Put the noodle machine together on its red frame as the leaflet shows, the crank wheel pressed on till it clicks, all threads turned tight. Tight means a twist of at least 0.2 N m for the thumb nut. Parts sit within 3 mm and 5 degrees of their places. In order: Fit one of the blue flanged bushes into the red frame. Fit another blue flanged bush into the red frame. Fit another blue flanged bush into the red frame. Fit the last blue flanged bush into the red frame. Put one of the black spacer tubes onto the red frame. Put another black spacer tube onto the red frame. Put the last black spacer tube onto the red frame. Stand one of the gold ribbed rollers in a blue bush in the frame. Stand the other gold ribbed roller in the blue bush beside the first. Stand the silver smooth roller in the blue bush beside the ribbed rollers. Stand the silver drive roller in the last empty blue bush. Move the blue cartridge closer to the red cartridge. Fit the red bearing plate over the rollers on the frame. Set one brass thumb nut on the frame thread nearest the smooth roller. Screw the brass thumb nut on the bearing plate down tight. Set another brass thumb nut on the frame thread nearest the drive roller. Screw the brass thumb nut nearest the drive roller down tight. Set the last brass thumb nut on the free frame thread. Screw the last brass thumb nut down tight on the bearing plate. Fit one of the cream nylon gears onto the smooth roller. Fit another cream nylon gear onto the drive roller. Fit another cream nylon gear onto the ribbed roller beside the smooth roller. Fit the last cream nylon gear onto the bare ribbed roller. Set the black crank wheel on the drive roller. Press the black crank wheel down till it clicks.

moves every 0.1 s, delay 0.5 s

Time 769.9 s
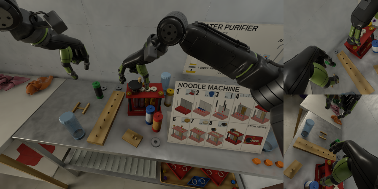C544 R495572341500600500408500540083t515498624i524595626m506595625r490541566l478539559e583547302 L450558338500600500470500405026t515481624i515425626m506456574r490460566l479461560e380537279 E508544

hold
hold
hold
hold
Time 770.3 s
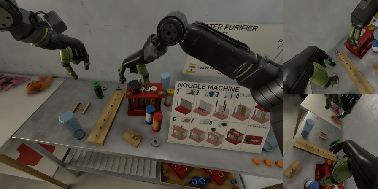C544 R495572341500600500408500540083t515498624i524595626m506595625r490541566l478539559e583547302 L450558337500600500470500405026t515481624i515425626m506456574r490460566l479461560e380537279 E508544

hold
hold
hold
hold
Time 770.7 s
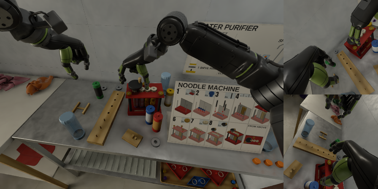C544 R495572341500600500408500540083t515498624i524595626m506595625r490541566l478539559e583547302 L450558337500600500470500405026t515481624i515425626m506456574r490460566l479461560e380537279 E508544

done
